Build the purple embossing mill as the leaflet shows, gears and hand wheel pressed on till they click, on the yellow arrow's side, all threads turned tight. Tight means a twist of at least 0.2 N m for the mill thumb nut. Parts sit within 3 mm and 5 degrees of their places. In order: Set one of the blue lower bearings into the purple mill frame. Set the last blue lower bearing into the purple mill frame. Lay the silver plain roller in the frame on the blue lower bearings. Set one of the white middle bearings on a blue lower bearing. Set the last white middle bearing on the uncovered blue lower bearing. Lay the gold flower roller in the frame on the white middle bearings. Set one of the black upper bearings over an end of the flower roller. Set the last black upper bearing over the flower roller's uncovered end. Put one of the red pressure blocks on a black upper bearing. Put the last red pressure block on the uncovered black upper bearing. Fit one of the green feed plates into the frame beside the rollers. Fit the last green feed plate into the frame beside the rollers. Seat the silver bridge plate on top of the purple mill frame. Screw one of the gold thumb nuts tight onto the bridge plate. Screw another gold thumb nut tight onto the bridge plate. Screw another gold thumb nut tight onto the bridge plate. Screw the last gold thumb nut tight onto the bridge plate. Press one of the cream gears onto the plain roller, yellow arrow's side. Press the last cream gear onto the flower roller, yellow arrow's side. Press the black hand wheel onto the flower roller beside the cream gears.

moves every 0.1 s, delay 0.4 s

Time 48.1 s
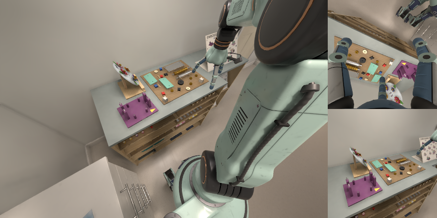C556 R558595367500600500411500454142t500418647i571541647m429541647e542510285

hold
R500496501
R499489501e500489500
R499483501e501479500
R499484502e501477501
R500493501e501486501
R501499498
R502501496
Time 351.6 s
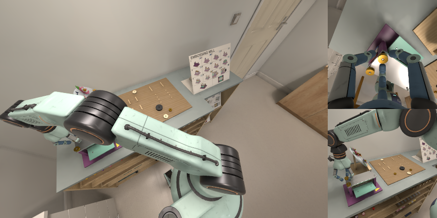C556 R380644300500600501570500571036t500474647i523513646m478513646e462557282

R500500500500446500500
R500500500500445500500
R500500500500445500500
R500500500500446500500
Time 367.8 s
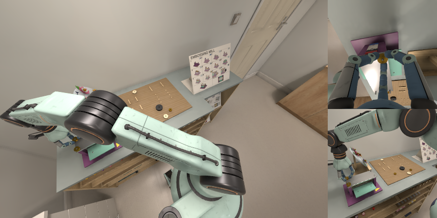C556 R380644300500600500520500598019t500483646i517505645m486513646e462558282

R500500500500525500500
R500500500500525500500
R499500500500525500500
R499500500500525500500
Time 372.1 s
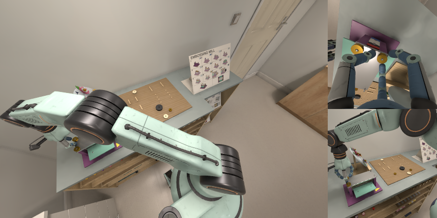C556 R380644300500600500447500585036t500474646i522513647m477513647e462557282

hold
hold
hold
hold
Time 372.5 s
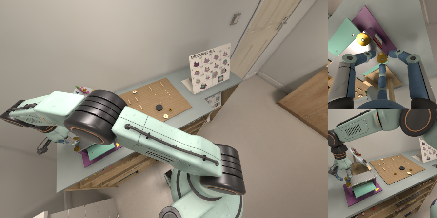C556 R380644300500600500420500559036t500474646i522513647m477513647e462557282

R501501501t500504501i496498500m505497500
hold
Rt500504500i496498500m505497499
Rt500506500i496497500m505497500
R500501500t500506500i496497500m501499500
R501501500500501499500t500505500i496497500
R500502500500510499500t500501499i498499499m503498498
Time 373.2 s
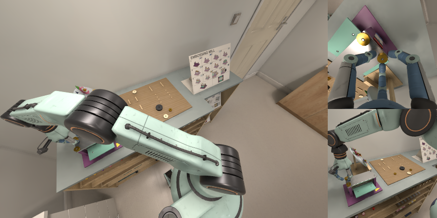C556 R380644300500600500420500560032t500476647i521512647m479512647e462557282

R500502500500520500500t500505497i493496496m509493495
R500502500500524500500t500509496i488494494m514489493
R500501500500525500500t500511495i485494493m515486492
R500501499500525500500m512484492
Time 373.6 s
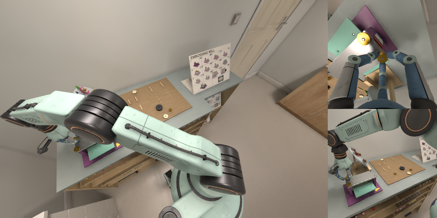C556 R380644300500600500420500560024t500481647i517510647m482511648e462557282

R499501499500525500500i483497492m509481492
R499501499500525500500i482499493m507478492
R500501499500525500500i483502494m506475492
R501501500500525500500
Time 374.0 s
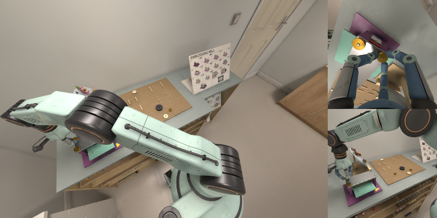C556 R380644301501600500440500580023t500481646i518507646m485515647e461557282

R502501500500526500500i485506495
R502501500500526500500
R501501500500526500500i486498494m504483494
R500501499500525500500
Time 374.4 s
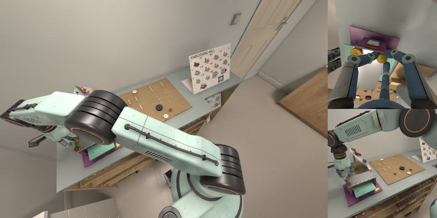C556 R380644300501600500477500597023t500482646i517504645m489520646e462558282

R499501500500525500500
R499501501500525500500t501512495i484495492m507492495
R500501500500525500500
R500500500500525501500t501512495i489492494m509491495
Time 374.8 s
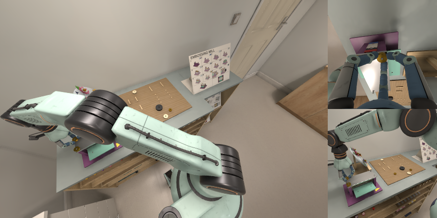C556 R380644300501600500515500599020t500481646i515510646m488511646e461557282

R500501500500525500500
R500501500500525500500
R499501500500525500500i488494494m506488495
R499501500500525500500
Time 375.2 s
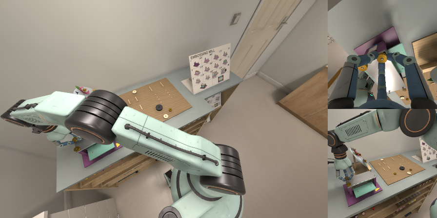C556 R380644300501600500550500587019t500481646i513511645m485507646e461557282

R500501501500525500500
R500501501500524500500i485496493m509494495
R500501501500525500500
R501501500500525500500
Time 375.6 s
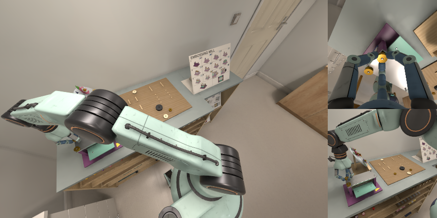C556 R380644300500600500578500562019t500482647i516508646m485506646e462557282

R501501500500523500500i485500494m510489494
R501501500500514500500
Rt501511494i483504494m507486494
hold
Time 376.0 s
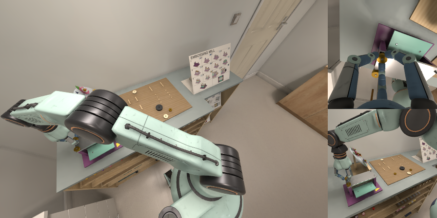C556 R380644300500600500595500530019t500482646i517505645m484508646e462557282

Rt501511495i482505494m507485494
Rt501509496i487500495m507492496
Rt500503499i495501499m502496499
Rt500499500i501501500m499501500
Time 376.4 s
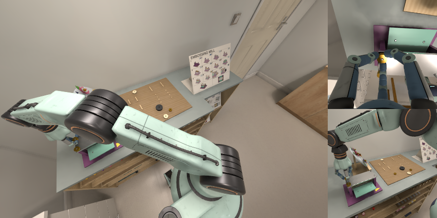C556 R380644300500600499600500508020t500482646i518503645m486511646e462557282

Rt500497500i502503500m497501500
R500501501t500495500i504504500m495502500
Rt500492500i506508501m491503501
Ri507509501m490503501
Rt500496500i506510501m490503501
Rt500499500i504509501m492502501
Ri503508501m494502501
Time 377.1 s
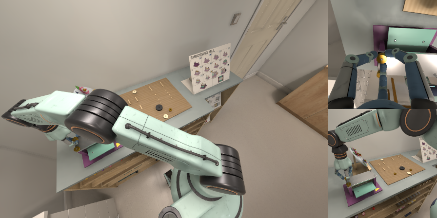C556 R380644300500600500600500508027t500477647i521505645m483512645e462557282

Ri501506501
Ri501503501
Ri500501501m498501501
R500499499m499500501
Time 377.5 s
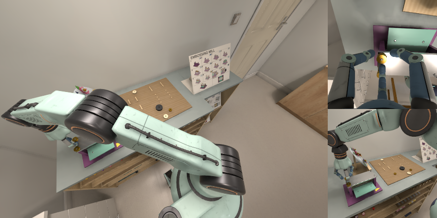C556 R380644301500600500600500508042t500472647i526515646m475514646e462557282

R501490500i499499501m500500501
R505480502500499500500i499498500m502499500
R521480510500496500500i498496500m504499500
R538486519500493500500
R547491524500491500500
R550494525500490499500
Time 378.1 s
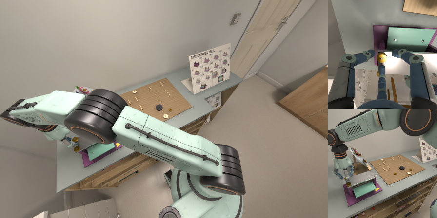C556 R381642300500600500600500508045t500472647i526518647m472515647e462556282

R551496525500490499500
R552496526500490499500
R551496525501490499500
R552497525501490499500
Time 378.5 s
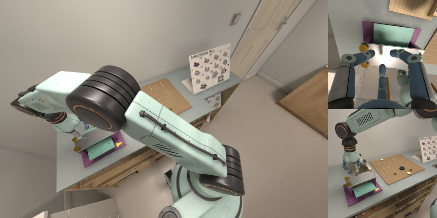C556 R395636307500600500598501517040t500472647i524514647m476514647e473542285

R551498525500490499500
R552499526500490499500
R551500526500490499500
R551503526500490499500
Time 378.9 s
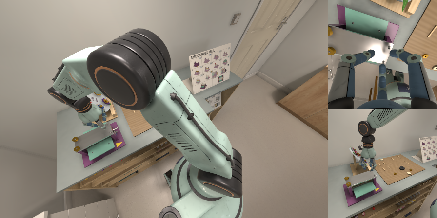C556 R418634319500600500595500532040t500472647i524514647m476514647e488529289

R551506525500490499500
R551508525501490499500
R550510525501490499500
R549511525500490499500
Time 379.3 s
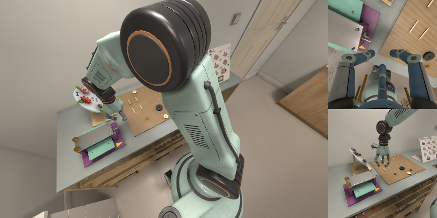C556 R441634330500600500588500547040t500472647i524514647m476514647e501521291

R550513525500490499500
R550514524501490500500
R549514524501491500500
R550514525501491499500
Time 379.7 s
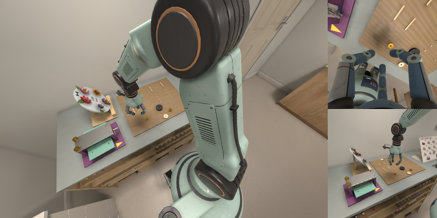C556 R463637341500600500580500560040t500472647i524514647m476514647e511518294

R550514525501490499500
R548515525500490499500
R543518521500491499500
R535521518501493499500
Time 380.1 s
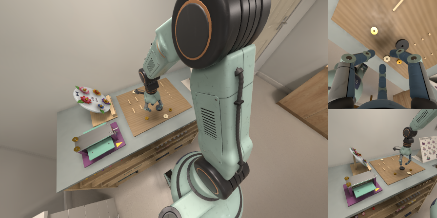C556 R483642350499600500571500570040t500472647i524514647m476514647e519518299

R520522511501496499500
R507520504
R501512500
hold
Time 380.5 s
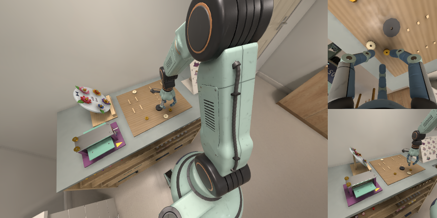C556 R507650361499600500559500581040t500472647i524514647m476514647e525521308

hold
hold
hold
R499509499
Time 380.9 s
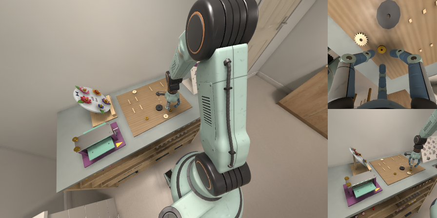C556 R512658364500600501556500583040t500472647i524514647m476514647e525525314

R498517499
R498518499499501500500
R499516499
R500515500
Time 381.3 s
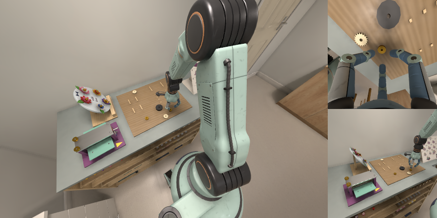C556 R512658364500600501556499583040t500472647i524514647m476514647e525525314

R500513500
R500507500
hold
hold
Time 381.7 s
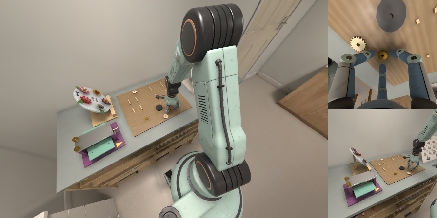C556 R512666363500600500557500582040t500472647i524514647m476514647e524529318

hold
Rt500505500i495497500m505497500
hold
Rt500505500i495497500m505497500
Rt500505500i495497500m505497500
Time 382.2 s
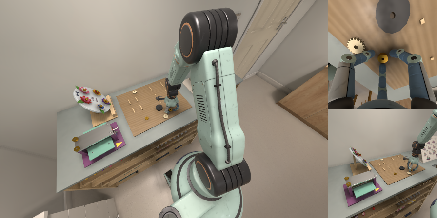C556 R512669364500600500557500582040t500472647i524514647m476514647e523531321

Rt500505500i495497500m505497500
Rt500505500i495497500m505497500
Rt500505500i497498499m506497499
Rt500504498i494497497m506497497
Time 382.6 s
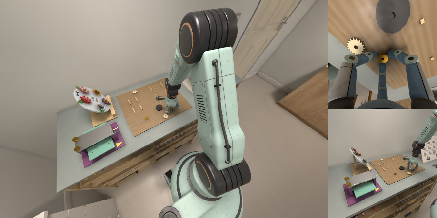C556 R512669364500600500557500582030t500477647i520512647m480512647e523531321

Rt500508496i487493493m512493493
Rt500513493i481489489m518489489
Rt500514493i481489489m518489489
hold
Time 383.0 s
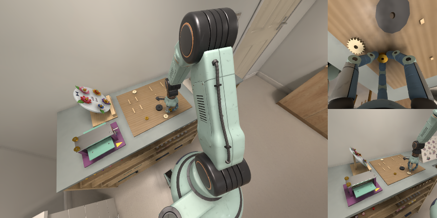C556 R512668364500600500557500582022t500481647i517510648m484510648e523531321

Rm518491490
hold
hold
R500495500
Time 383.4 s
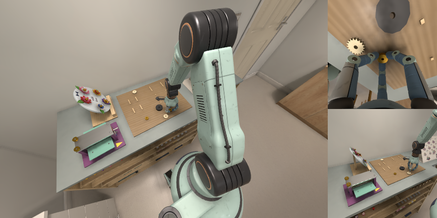C556 R512669364500600500557500582019t500482646i515509647m485508647e523531321

R500489500
R500482500
R500478500
R500481500
